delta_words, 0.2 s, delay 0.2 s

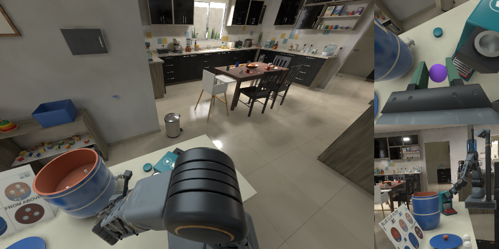R -233 550 247, -14 63 76, 98 2 17, 39. Base. Camera 780, 0 62 79, 100 0 0

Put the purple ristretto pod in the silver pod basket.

R right 54 up 79 away 31 cw 14 close 10 B500500500
